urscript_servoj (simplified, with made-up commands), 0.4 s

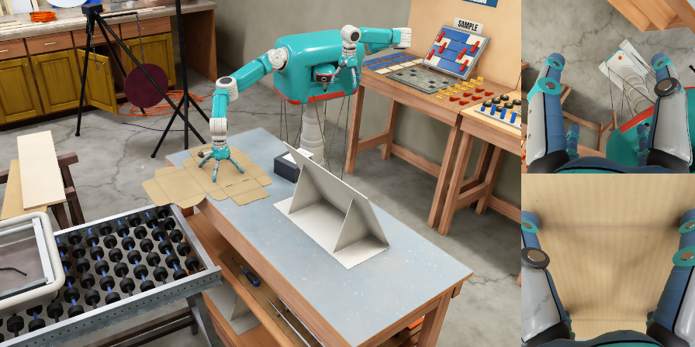R joints 40 75 -38 48 -95 82 16, 429 -690 0, 1 1 -100, -79 61 0, 126, tips 0 -93 110, 95 0 108, 0 93 110, -93 0 111. L joints 112 21 -65 86 -70 99 2, 350 -52 276, 0 0 -100, 0 -100 0, 126, tips 0 73 123, 73 0 123, 0 -73 123, -73 0 123. Torso joints 440. Base. Camera 2046 -1214 1067, -77 34 -54, 40 92 0
right: servoj([0.6906, 1.3034, -0.6670, 0.8378, -1.6551, 1.4385, 0.2802])
right: rq_move(0)
right: set_thumb([0.000, -0.093, 0.110])
right: set_index([0.095, 0.000, 0.108])
right: set_middle([0.000, 0.093, 0.110])
right: set_ring([-0.093, 0.000, 0.111])
left: servoj([1.9463, 0.3632, -1.1270, 1.5086, -1.2232, 1.7305, 0.0432])
left: rq_move(0)
left: set_thumb([0.000, 0.073, 0.123])
left: set_index([0.073, 0.000, 0.123])
left: set_middle([0.000, -0.073, 0.123])
left: set_ring([-0.073, 0.000, 0.123])
set_torso([0.440])
set_base([0.000, 0.000, 0.0000])

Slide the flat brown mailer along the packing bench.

right: servoj([0.6516, 1.3193, -0.6597, 0.8727, -1.6415, 1.4201, 0.2912])
right: set_thumb([0.000, -0.091, 0.111])
right: set_index([0.094, 0.000, 0.109])
right: set_middle([0.000, 0.088, 0.115])
right: set_ring([-0.090, 0.000, 0.114])
left: servoj([1.9483, 0.3598, -1.1274, 1.5036, -1.2230, 1.7315, 0.0421])
set_base([0.000, 0.000, 0.0002])
